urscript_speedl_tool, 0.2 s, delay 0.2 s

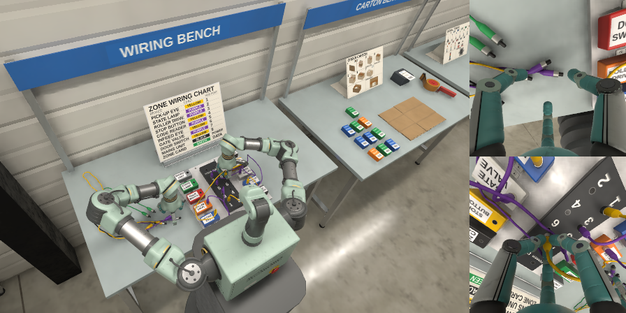R 64 1227 884, 1 100 0, -66 0 -75, 8, tips 0 -12 146, 9 5 147, -12 6 146. L -178 1267 670, 0 100 0, 69 0 72, 74, tips 0 45 147, 39 -22 146, -39 -22 146. Base. Camera 1332, 7 77 63, 100 -9 0

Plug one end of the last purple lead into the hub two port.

speedl(in_tool([0.004, 0.004, 0.014, 0.00, 0.00, 0.00]), a=5) # right
rq_move(255) # right
set_thumb([0.000, 0.000, 0.000]) # right
set_index([0.000, 0.000, 0.000]) # right
set_middle([0.000, 0.000, 0.000]) # right
speedl(in_tool([0.040, 0.019, 0.015, 0.00, 0.00, 0.02]), a=5) # left
rq_move(123) # left
set_thumb([0.000, 0.000, 0.000]) # left
set_index([0.000, 0.000, 0.000]) # left
set_middle([0.000, 0.000, 0.000]) # left
set_base([0.000, 0.000, 0.00])
